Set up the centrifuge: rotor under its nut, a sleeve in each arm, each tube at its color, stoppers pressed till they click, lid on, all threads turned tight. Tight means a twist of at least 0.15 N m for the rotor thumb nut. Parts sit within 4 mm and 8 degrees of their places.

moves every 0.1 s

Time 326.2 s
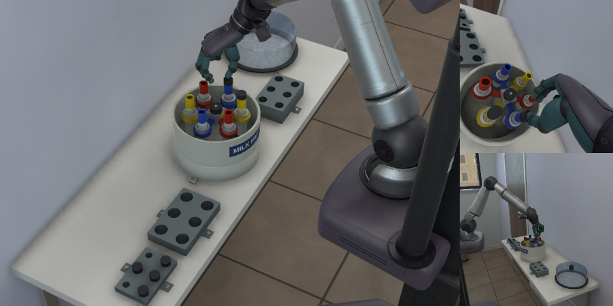C545 R492793606501600501402501479028t516526623i523569625m506569625r490540566l478539560e549688554

Rt499496502
Rt499495502
hold
Rt498498501
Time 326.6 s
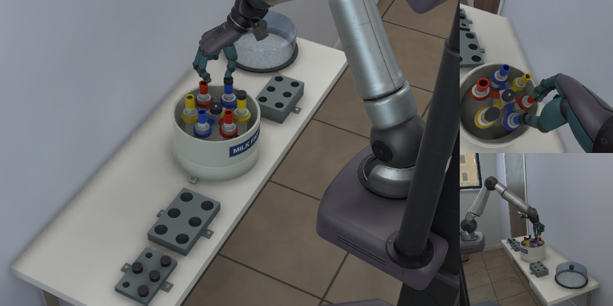C545 R490792606502600501402502479034t516522625i523571625m506571625r490540566l478539560e549688553

hold
R502501500t499502500i500501500
R502495500t500508499i500498500m500498500r500500499
R501488497500498501500t500513497i500495499m500495499r500500497l501500497
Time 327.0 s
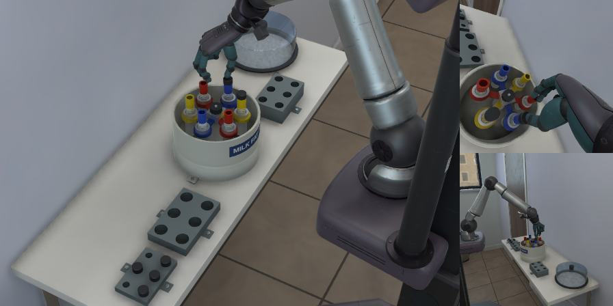C545 R491792606501600501402501479029t516526625i523570625m506569625r490540566l478539560e549688553

R497482484500496501500t501516496i500493499m500493498
R491481469500493501500t499496500i500500501m500501500r500500501l500500501
R484487452500491501500t499491502m500503501l500500502
R478497441500489500500
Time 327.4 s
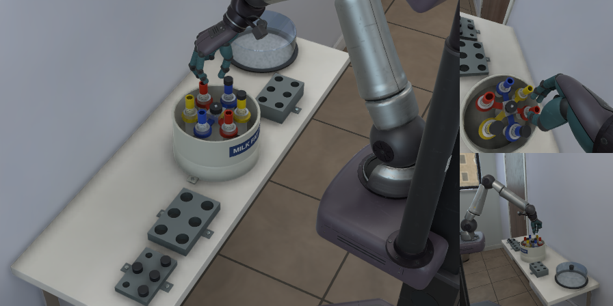C545 R487787597500600501404500472027t515527624i523568626m506568625r490540566l479539559e551685548

R476506436500488500500i500501500
R475512434500488500500
R476515434499488500500e495497488
R476516434499488501500
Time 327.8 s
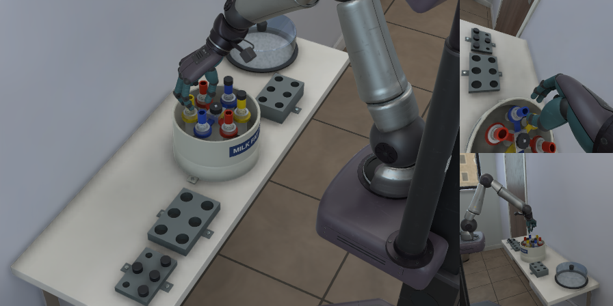C545 R479790576500600500408501460029t515525625i523569626m506569625r490540566l479539559e550683542

R476516434499488501500
R476517433500488501500
R475517433500488501500
R476518433500488500500
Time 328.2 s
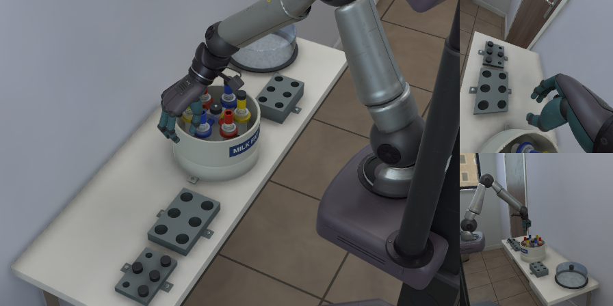C545 R471796556500600500414500448029t515525625i523569626m506569625r490540566l479539559e547683539

R476517434500488500500
R476517434500488501500
R476517435500488501500e479510493
R476517435500488501500
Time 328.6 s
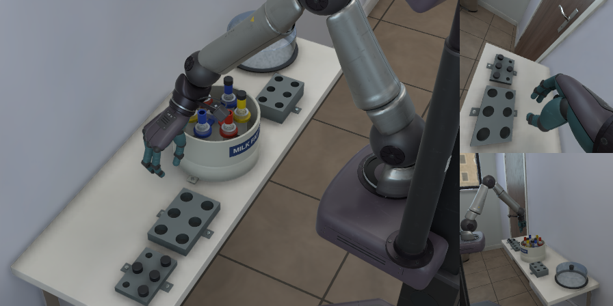C545 R463802535499600501422500437029t515525625i523569626m506569625r490540566l479539559e541685535

R476517435500488501500
R476518435499488501500
R476522435499488501500
R477526437499488501500
